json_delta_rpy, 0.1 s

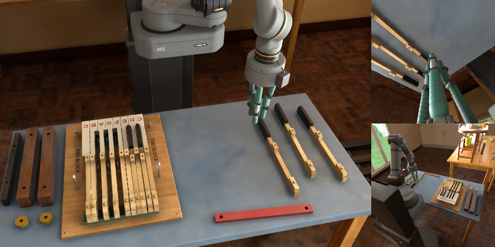R 425 216 98, -1 -1 -100, 0 -100 1, 23. Base. Camera 1219 -150 840, -72 14 -67, 19 98 0

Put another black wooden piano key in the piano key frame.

{"arm": {"position": {"x": -0.7, "y": 12.6, "z": -10.6}}}
